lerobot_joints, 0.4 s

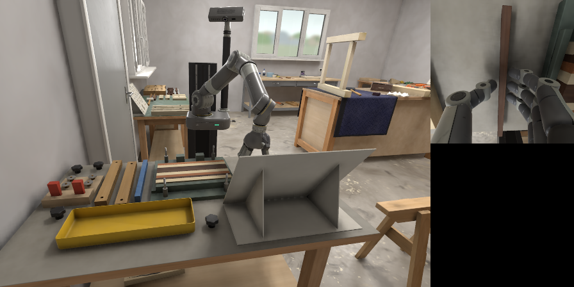R joints -42 46 -32 79 1 72 71, 661 227 879, 1 -6 -100, 13 -99 6, 21, tips 0 -23 176, 30 21 178, 0 21 178, -30 21 178. Torso joints 684. Base. Camera 1546 -4 1353, -93 6 -37, 5 100 3
{"j1.pos": -42.0, "j2.pos": 46.5, "j3.pos": -31.6, "j4.pos": 79.1, "j5.pos": 1.3, "j6.pos": 72.4, "j7.pos": 70.8, "grip.pos": 14, "thumb_x.pos": 0.0, "thumb_y.pos": -23.3, "thumb_z.pos": 175.6, "index_x.pos": 30.3, "index_y.pos": 20.9, "index_z.pos": 177.9, "middle_x.pos": 0.0, "middle_y.pos": 20.9, "middle_z.pos": 177.7, "ring_x.pos": -30.3, "ring_y.pos": 21.2, "ring_z.pos": 177.9, "t1.pos": 683.7, "forward.pos": 0.0, "left.pos": 0.0, "turn_left.pos": 0.0}

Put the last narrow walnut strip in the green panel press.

{"j1.pos": -42.1, "j2.pos": 46.4, "j3.pos": -31.6, "j4.pos": 79.2, "j5.pos": 1.4, "j6.pos": 72.3, "j7.pos": 70.8, "grip.pos": 9, "thumb_x.pos": 0.0, "thumb_y.pos": -19.3, "thumb_z.pos": 175.6, "index_x.pos": 30.3, "index_y.pos": 16.9, "index_z.pos": 177.9, "middle_x.pos": 0.0, "middle_y.pos": 16.9, "middle_z.pos": 177.7, "ring_x.pos": -30.3, "ring_y.pos": 17.2, "ring_z.pos": 177.8, "t1.pos": 683.7, "forward.pos": -0.2, "left.pos": 0.0, "turn_left.pos": 0.0}
